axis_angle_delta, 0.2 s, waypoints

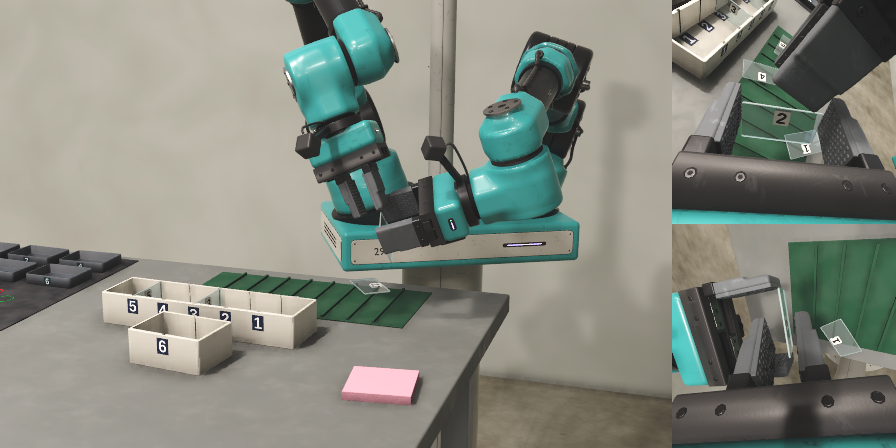R 695 -299 150, 31 32 -90, -35 -84 -42, 22. L 702 -273 125, -31 -90 -31, -93 21 31, 69. Camera 1993 -559 445, -96 16 -24, 17 99 0

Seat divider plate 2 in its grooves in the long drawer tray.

right position: 0.1 0.3 -0.5; rotation: -0.91 -0.42 -0.01 0.3
left position: 0.0 0.0 0.0; rotation: 0.99 0.11 -0.01 0.1; gripper: 6.3
